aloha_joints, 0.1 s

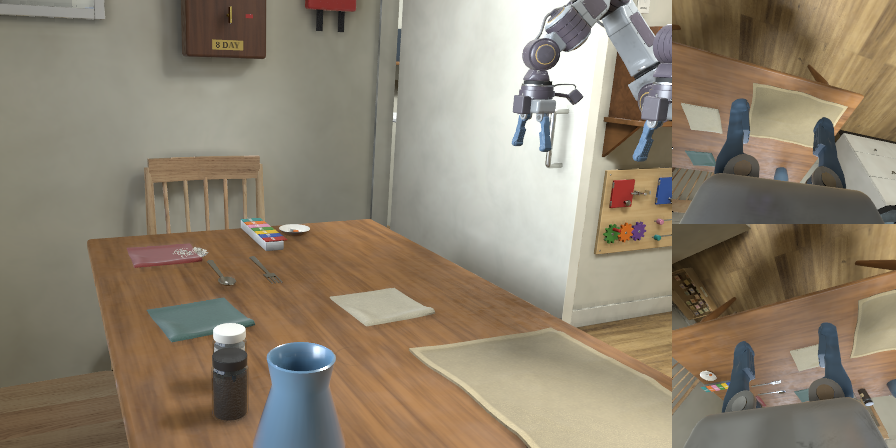R joints 160 28 19 114 46 -44 -25, 355 -271 305, 0 0 -100, 0 100 0, 72. L joints 152 1 43 101 33 -53 11, 364 57 323, 0 0 -100, 0 100 0, 72. Torso joints 481. Base. Camera 1268 801 463, -39 -89 -25, -92 40 3
[2.648, 0.015, 0.748, 1.765, 0.584, -0.925, 0.195, 1.00, 2.801, 0.482, 0.335, 1.995, 0.806, -0.761, -0.431, 1.00, 0.481, 0.000, 0.000, 0.000]

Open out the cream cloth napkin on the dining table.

[2.649, 0.016, 0.750, 1.768, 0.585, -0.924, 0.197, 1.00, 2.803, 0.483, 0.335, 1.999, 0.807, -0.761, -0.430, 1.00, 0.481, 0.056, 0.000, 0.000]
